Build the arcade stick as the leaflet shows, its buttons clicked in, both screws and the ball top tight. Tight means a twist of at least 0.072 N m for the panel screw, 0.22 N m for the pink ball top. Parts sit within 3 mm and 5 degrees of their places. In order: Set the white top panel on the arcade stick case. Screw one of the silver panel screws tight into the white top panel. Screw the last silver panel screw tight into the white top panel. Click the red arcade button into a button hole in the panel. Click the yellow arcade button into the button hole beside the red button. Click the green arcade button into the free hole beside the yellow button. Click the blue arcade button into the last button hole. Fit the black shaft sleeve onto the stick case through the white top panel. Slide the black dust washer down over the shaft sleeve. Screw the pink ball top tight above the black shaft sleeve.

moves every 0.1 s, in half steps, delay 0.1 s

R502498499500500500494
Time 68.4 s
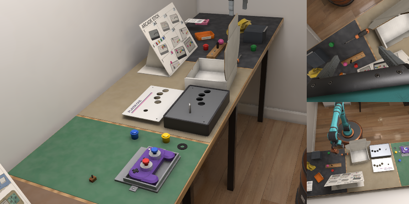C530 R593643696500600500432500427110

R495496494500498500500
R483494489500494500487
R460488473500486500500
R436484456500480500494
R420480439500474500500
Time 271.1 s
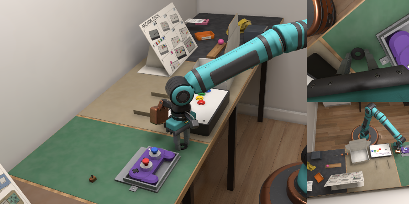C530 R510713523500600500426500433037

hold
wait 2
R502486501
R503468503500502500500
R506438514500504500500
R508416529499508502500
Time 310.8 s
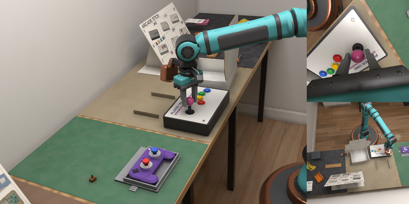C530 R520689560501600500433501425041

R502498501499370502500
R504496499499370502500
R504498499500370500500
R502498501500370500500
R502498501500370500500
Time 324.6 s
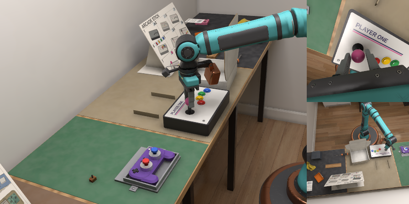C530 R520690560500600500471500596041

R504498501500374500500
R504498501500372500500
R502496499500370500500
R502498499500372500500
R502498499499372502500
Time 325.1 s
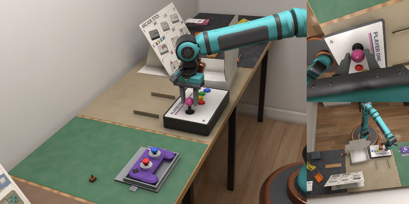C530 R520690560501600500404501529041

R504498501499372502500
R504496501499372502500
R502496501500372500500
R502496501500372500500
R502498501500370500500
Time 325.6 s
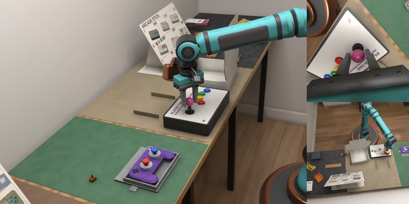C530 R520690560500600500424500435041

R504498501499370502500
R504498501499370502500
R502496499500372500500
R502498499500372500500
R502498501500372500500
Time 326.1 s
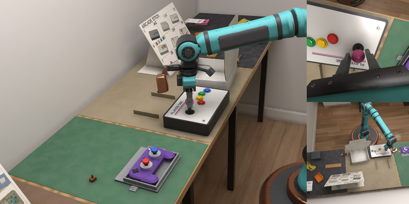C530 R520690560500600500516500401041

R504498501500372500500
R504496501500372500500
R502498499500396500500
R502498501498438499500
hold
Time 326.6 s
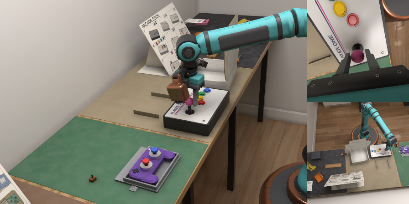C530 R520690560500600500589501454041

hold
R502496501500500500488
hold
hold
hold
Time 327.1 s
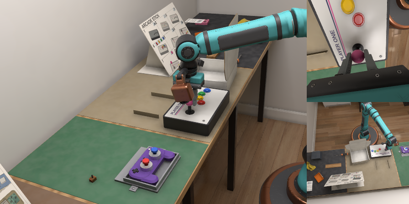C530 R520690561500600500591500459033

R502496499500524500500
R502496499500566500500
R502496499500604500500
R502496499500622500500
R502496501500624500500
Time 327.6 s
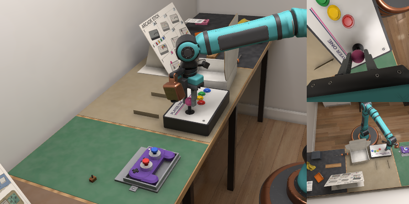C530 R520690560500600500558500418033

R502496501500624500500
R502496501500624500500
R502496501502624501500
R502496501502626501500
R502496501502626501500
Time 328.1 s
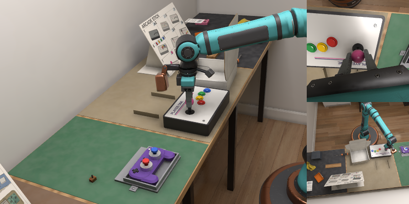C530 R520690560500600500464500407033

R502496501502626501500
R502496501502624501500
R502496501500624500500
R502496501500624500500
R502496501500624500500
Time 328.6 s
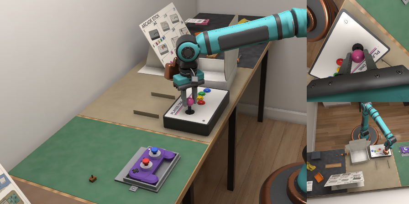C530 R520690560500600500402500478033

R502496501500624500500
R504496501500626500500
R504496501500626500500
R504496501501604498500
R502496499500562500500
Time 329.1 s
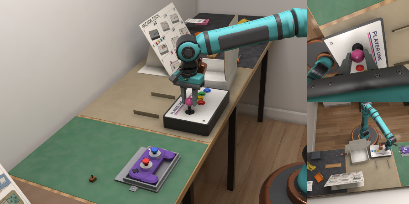C530 R520690561500600500425500566033

R502498499500524500500
hold
hold
R502498501500504500527
hold
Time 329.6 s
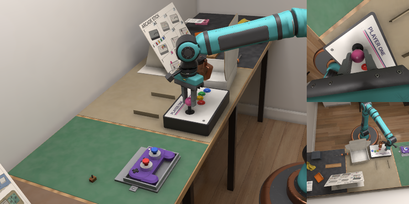C530 R520690560500600500432500573045

hold
hold
R504494499
R504482499
R504466499
R506444500
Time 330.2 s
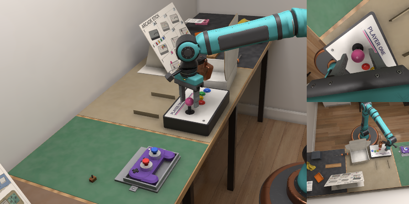C530 R520689560500600500433500574060

R513426500
R532410499
R552402499
R571404498
R578414498
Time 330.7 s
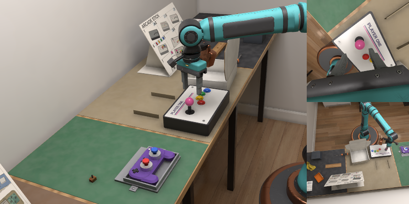C530 R526671560500600500433500574060

R567438499
R548458500
R527478500
hold
hold
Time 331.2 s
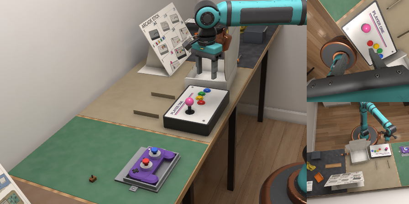C530 R538660560500600500433500574060

hold
hold
hold
hold
hold
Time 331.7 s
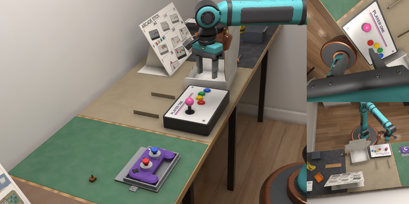C530 R538660560500600500433500574060

hold
hold
hold
hold
hold
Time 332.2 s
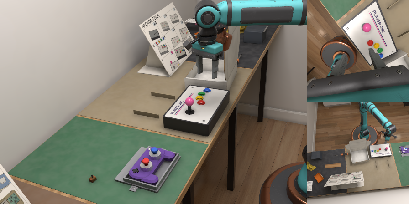C530 R538660560500600500433500574060

done
